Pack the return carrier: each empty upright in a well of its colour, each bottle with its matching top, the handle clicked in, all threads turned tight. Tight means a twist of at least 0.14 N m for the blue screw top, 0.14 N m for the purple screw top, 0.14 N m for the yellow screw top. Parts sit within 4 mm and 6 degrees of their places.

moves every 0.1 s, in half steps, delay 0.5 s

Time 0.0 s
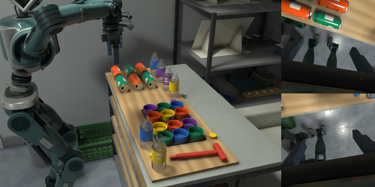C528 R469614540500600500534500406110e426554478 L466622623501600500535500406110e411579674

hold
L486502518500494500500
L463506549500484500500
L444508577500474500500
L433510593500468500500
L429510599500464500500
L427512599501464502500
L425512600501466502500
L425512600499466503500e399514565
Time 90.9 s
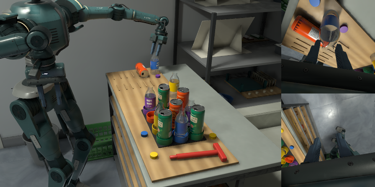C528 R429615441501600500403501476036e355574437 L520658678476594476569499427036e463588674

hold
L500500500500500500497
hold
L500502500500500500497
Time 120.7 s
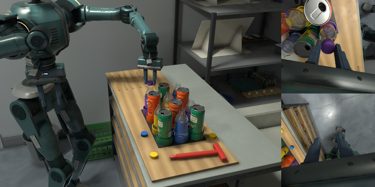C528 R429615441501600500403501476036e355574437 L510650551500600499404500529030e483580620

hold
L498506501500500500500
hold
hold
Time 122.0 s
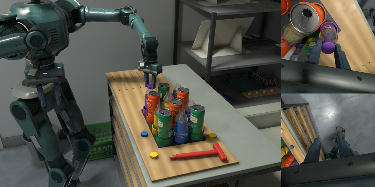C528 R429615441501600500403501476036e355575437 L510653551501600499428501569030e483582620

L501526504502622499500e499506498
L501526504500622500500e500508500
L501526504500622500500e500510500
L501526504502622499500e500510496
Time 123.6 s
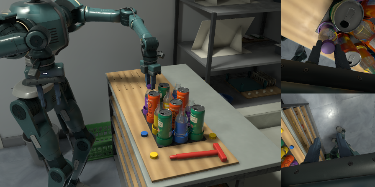C528 R428615441501600500403501476036e355574437 L510654551501600499548499412030e483583620

L498508501501572502511
L498506501502540499500
L500502500500516500500
hold
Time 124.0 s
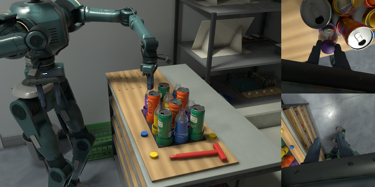C528 R428615441501600500403501476036e355574437 L510654551501600499464499407030e483584620

L500498500500494500500
L500500500500466500500
L500500500500434500500e500492500
L500500500500406500500
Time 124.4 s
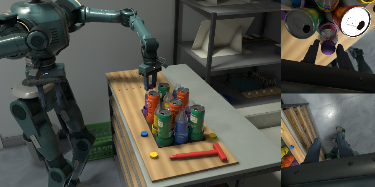C528 R429615441501600500403501476036e355574437 L510655551501600499428500431041e483584620

L500500500500390500500
L500500500500382500500
L500500500500380500500
L500500500500380500500
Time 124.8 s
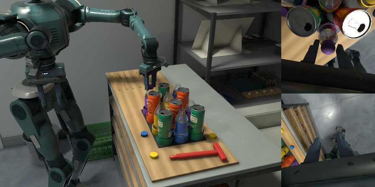C528 R429615441501600500403501476036e355574437 L510654551500600499440499420041e483584620

L500500500500378500500
L500500500500380500500
L500500500500380500500e500494500
L500500500500380500500
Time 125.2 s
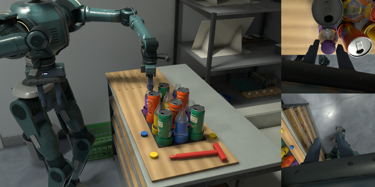C528 R429615441501600500403501476036e355574437 L510654551501600499513499401041e483583620

L500498500500380500500
L499498498500380500500
L500500500500380500500
L500500500500380500500
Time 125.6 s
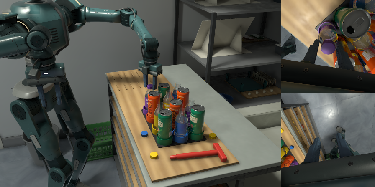C528 R429615441501600500403501476036e355574437 L510654551501600499584499446041e483584620

L500500500500384500500
L500500500500408500500
L500500500500436500460e500494500
L500500500500468500500
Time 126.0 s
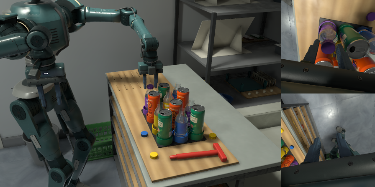C528 R429615441501600500403501476036e355574437 L510654551500600500596500528041e483583620

hold
hold
L500502500499504498500
L501510502499522498500
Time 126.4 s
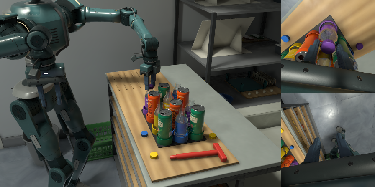C528 R429615441501600500403501476036e355574437 L510654551500600499552500585041e483583620

L501516504500546500500
L501522504500576500500
L500526504500600500500
L500530506500612500500
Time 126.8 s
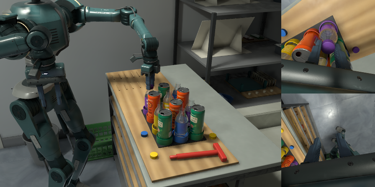C528 R429615441501600500403501476036e355575437 L510654551500600499545500590030e483582619

L500532506502612499500
L500532506503612501500
L500532506503614501500
L500532506502614499500
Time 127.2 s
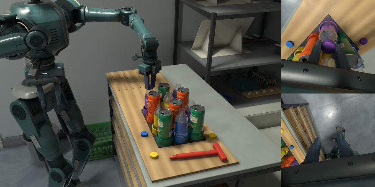C528 R429615441501600500403501476036e355574437 L510654551501600499576500565030e483583620

L500532506502614499500e500508496
L500532506503614501500
L500532506502612499500
L500532506502614499500
